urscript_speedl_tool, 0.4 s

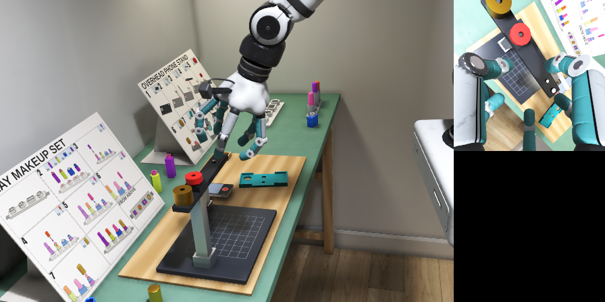R -41 393 905, -41 90 10, 26 1 96, 76, tips 0 -46 147, 43 -14 147, 27 38 146, -27 37 147, -44 -14 147. Base. Camera 670, -4 42 91, 100 10 0

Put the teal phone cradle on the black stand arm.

speedl(in_tool([-0.074, 0.264, 0.063, -0.20, -0.03, -0.17]), a=5)
rq_move(77)
set_thumb([0.000, -0.034, 0.000])
set_index([0.035, -0.010, 0.000])
set_middle([0.021, 0.026, 0.001])
set_ring([-0.021, 0.029, 0.000])
set_little([-0.035, -0.009, 0.001])
set_base([0.000, 0.000, 0.000])
